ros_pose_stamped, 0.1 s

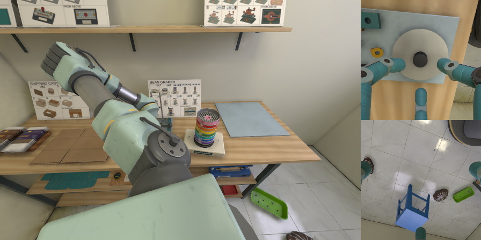R 281 -518 321, 1 0 -100, 42 91 0, 140, tips 0 -79 146, 67 39 146, -68 39 147. L 34 550 99, 0 0 -100, 30 -95 0, 50, tips 0 33 146, 28 -16 146, -29 -16 146. Base. Head 74 41. Camera 45 81 647, 21 73 -65, 96 -28 0
right_pose: {position: {x: 0.2806, y: -0.5180, z: 0.3207}, orientation: {x: 0.215, y: 0.977, z: -0.001, w: 0.003}}
right_gripper: {position: 0.1398}
right_thumb: {thumb_x: 0.0000, thumb_y: -0.0785, thumb_z: 0.1463}
right_index: {index_x: 0.0670, index_y: 0.0386, index_z: 0.1463}
right_middle: {middle_x: -0.0675, middle_y: 0.0387, middle_z: 0.1465}
left_pose: {position: {x: 0.0337, y: 0.5499, z: 0.0991}, orientation: {x: 0.988, y: 0.153, z: 0.002, w: 0.000}}
left_gripper: {position: 0.0498}
left_thumb: {thumb_x: 0.0000, thumb_y: 0.0333, thumb_z: 0.1465}
left_index: {index_x: 0.0281, index_y: -0.0161, index_z: 0.1464}
left_middle: {middle_x: -0.0287, middle_y: -0.0163, middle_z: 0.1465}
base: {forward: 0.0000, left: 0.0000, turn_left: 0.000}
head: {pan: 1.285, tilt: 0.714}

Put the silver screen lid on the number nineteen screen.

right_pose: {position: {x: 0.2805, y: -0.5178, z: 0.3208}, orientation: {x: 0.215, y: 0.977, z: -0.001, w: 0.003}}
right_gripper: {position: 0.1396}
right_thumb: {thumb_x: 0.0000, thumb_y: -0.0786, thumb_z: 0.1469}
right_index: {index_x: 0.0671, index_y: 0.0387, index_z: 0.1462}
right_middle: {middle_x: -0.0676, middle_y: 0.0387, middle_z: 0.1469}
left_pose: {position: {x: 0.0250, y: 0.5504, z: 0.0722}, orientation: {x: 0.988, y: 0.153, z: 0.001, w: -0.001}}
left_gripper: {position: 0.0501}
left_thumb: {thumb_x: 0.0000, thumb_y: 0.0334, thumb_z: 0.1461}
left_index: {index_x: 0.0281, index_y: -0.0160, index_z: 0.1463}
left_middle: {middle_x: -0.0288, middle_y: -0.0163, middle_z: 0.1464}
head: {pan: 1.283, tilt: 0.714}
